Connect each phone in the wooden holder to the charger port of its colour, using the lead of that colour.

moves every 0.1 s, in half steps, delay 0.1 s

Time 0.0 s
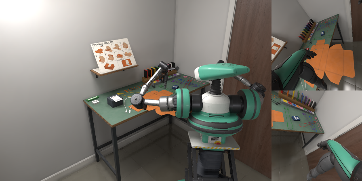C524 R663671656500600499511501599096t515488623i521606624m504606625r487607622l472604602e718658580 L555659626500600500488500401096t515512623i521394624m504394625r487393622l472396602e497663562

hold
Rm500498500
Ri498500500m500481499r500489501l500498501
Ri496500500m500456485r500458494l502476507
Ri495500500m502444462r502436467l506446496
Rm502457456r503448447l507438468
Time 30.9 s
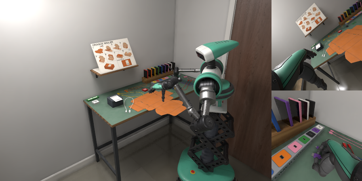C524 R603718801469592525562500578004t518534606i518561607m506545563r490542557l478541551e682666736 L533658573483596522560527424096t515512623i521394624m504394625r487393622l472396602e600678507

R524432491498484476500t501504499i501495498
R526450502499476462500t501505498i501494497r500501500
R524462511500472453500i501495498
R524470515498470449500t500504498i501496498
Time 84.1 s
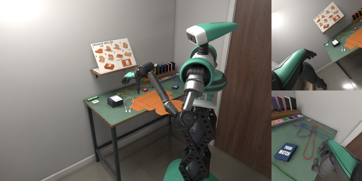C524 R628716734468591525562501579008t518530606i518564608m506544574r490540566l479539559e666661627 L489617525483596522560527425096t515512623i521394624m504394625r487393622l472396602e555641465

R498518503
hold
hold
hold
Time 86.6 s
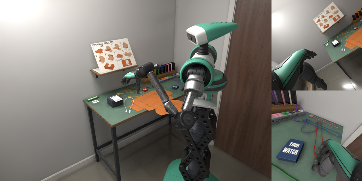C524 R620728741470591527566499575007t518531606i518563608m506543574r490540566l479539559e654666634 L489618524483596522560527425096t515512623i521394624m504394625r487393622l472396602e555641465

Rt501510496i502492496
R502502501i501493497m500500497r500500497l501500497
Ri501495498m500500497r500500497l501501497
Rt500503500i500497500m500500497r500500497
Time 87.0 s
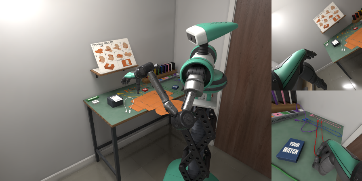C524 R620728741470591527566500575000t518540603i519555604m506543571r490540563l479539557e654666634 L489618525483596522560527425096t515512623i521394624m504394625r487393622l472396602e555641465

Rt499493504i499504504m500500499r500500499l500500499
Rt499498504i499499504m500500505r500500505l499499504
R500500500t499500503
R500504500i500496501
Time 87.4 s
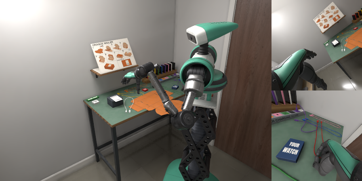C524 R620728741470591527566499575000t518538606i519555607m507543571r491540564l479539557e654666634 L489618525483596522560527425096t515512623i521394624m504394625r487393622l472396602e555641465

R500508500t500504500i501495499
Rt500504500
Ri501495499
Rt500500499i500498499
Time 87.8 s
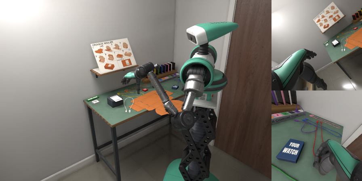C524 R620728741470591528566499575000t518540607i519553608m507543574r490540566l478539559e654666634 L489618524483596522560527425096t515512623i521394624m504394625r487393622l472396602e555641465

Rt500504497i501494497m500500499r500500498l501501499
Rt501508495i502491494m500500497r500500497l501501497
Rt501510495i502490494
Rm500500497r500500497
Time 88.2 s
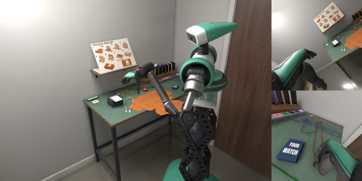C524 R620728741470591528566499575000t518539606i519552608m507544571r491540564l479540557e654666634 L489618525483596522560527425096t515512623i521394624m504394625r487393622l472396602e555641465

R500502497m500500497r500500497l500500498
R498496499497500500500m500500497l500500498
R500486500m500500497r500500497l500501498
R500476500t501508496i502492495m500500497r499500497l500501498
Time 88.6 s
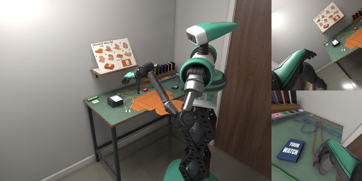C524 R620727741470592526566500575000t518540606i519552608m507544568r491540561l479540555e654666634 L489618525483596522560527425096t515512623i521394624m504394625r487393622l472396602e555641465

R500470500t500505497i501495496m500500497l500501498
R500470500t500505498i501495497m500500497r500501497l500501498
R500480500r500501498l500501498
Rm500501498
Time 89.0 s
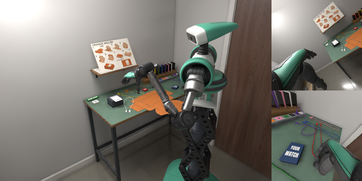C524 R620721741470592526566500575000t518540606i519552608m507544565r490541557l478541552e656665633 L489617525483596522560527425096t515512623i521394624m504394625r487393622l472396602e555641465

Rr500502499
hold
R502496501
R504480508
R506460515500498500500
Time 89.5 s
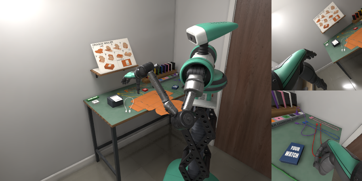C524 R620721741470592526566500575000t517540607i519552608m507545563r490543557l478542551e656665634 L489618525483596522560527425096t515512623i521394624m504394625r487393622l472396602e555641465

R512440521e521486518
R514428525500496500500e525482524
R514420528e524480528
R516416529500496500500e520480530
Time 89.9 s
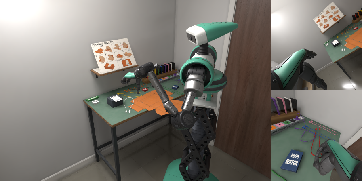C524 R622708746469592526565500576000t517540607i519552608m507545563r490543557l478542551e661662638 L489618525483596522560527425096t515512623i521394624m504394625r487393622l472396602e555641465

R516414529e517478530
R516416529500496500500e516478532
R517416528e512478534
R514418525500500500500e509480534
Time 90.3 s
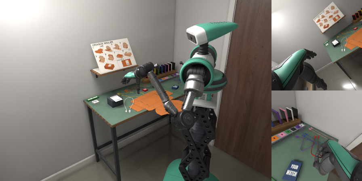C524 R626690752469592525563500578000t517540607i519552608m507545563r490543557l478542551e664657645 L489617525483596522560527425096t515512623i521394624m504394625r487393622l472396602e555641465

R512420521500504500500e506482532
R511424516500506500500e502484531
R509426512500508500500e498484529
R508428509500510500500e497484530
